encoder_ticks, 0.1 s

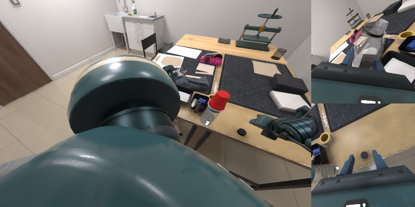R joints 82 -3 -101 65 -122 46 -129, 585 156 883, 52 38 -77, 55 -83 -4, 54. L joints -25 28 47 107 67 -28 106, 396 605 928, 94 28 -17, 8 -71 -70, 46. Torso joints 376. Camera 54 75 1303, 21 64 -74, 95 -32 0
2986,2009,904,2787,664,2576,581,54,1767,2369,2581,3260,2810,1729,3256,46,376

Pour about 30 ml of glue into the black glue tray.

2986,2010,904,2788,663,2576,582,54,1766,2352,2587,3311,2810,1666,3336,36,377
